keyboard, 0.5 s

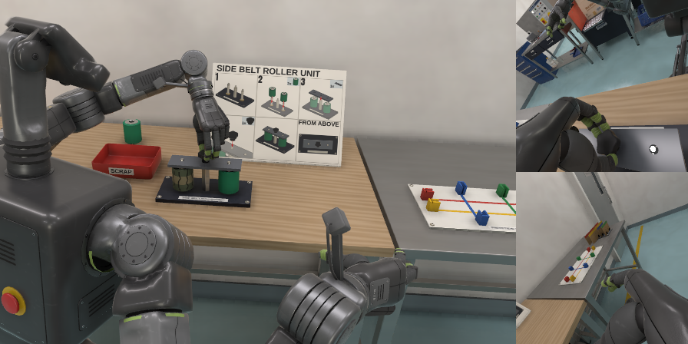R 185 438 520, -2 42 91, 100 2 2, 96, tips 15 -12 123, 23 106 124, 6 106 125, -10 40 66, -21 39 60. L -109 516 1005, 0 100 0, -49 0 87, 30, tips 16 -23 125, 24 -69 126, 6 -68 126, -10 -40 66, -21 -39 60. Base. Camera 643, 2 49 87, 100 -5 0

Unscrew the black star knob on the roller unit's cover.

R> a1 L> a1 w1 q46 x18 thumb 1 -11 -3 index 0 5 -2 middle 0 5 -2 ring 0 0 -5 little 1 -1 -5
